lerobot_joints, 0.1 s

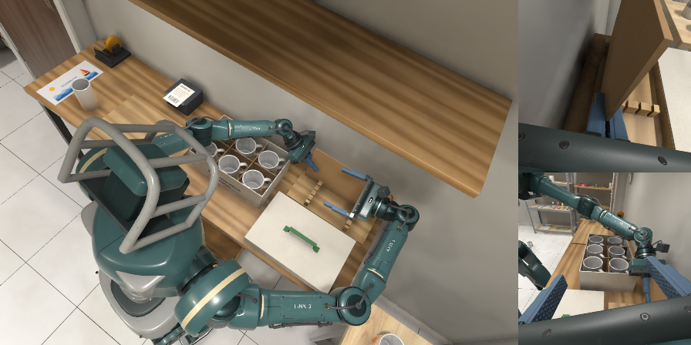R joints 81 45 -76 57 -23 92 -105, 533 -200 288, -22 95 -24, 91 28 30, 110. L joints 70 5 -72 38 -65 49 -70, 656 -67 104, 22 -80 -55, -97 -23 -6, 2. Torso joints 383. Base. Camera -29 -318 1149, 41 31 -86, 73 -67 11
{"right_j1.pos": 80.9, "right_j2.pos": 45.2, "right_j3.pos": -76.0, "right_j4.pos": 57.4, "right_j5.pos": -23.2, "right_j6.pos": 92.3, "right_j7.pos": -105.4, "right_grip.pos": 100, "left_j1.pos": 70.4, "left_j2.pos": 5.1, "left_j3.pos": -72.3, "left_j4.pos": 37.9, "left_j5.pos": -64.6, "left_j6.pos": 48.6, "left_j7.pos": -69.7, "left_grip.pos": 2, "t1.pos": 382.7, "forward.pos": 0.0, "left.pos": 0.0, "turn_left.pos": 0.0}

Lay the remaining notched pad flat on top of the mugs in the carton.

{"right_j1.pos": 81.0, "right_j2.pos": 45.3, "right_j3.pos": -76.0, "right_j4.pos": 57.6, "right_j5.pos": -23.2, "right_j6.pos": 92.2, "right_j7.pos": -105.3, "right_grip.pos": 100, "left_j1.pos": 71.3, "left_j2.pos": 6.4, "left_j3.pos": -73.0, "left_j4.pos": 40.8, "left_j5.pos": -65.2, "left_j6.pos": 48.2, "left_j7.pos": -66.9, "left_grip.pos": 0, "t1.pos": 382.8, "forward.pos": 0.0, "left.pos": 0.0, "turn_left.pos": 0.0}
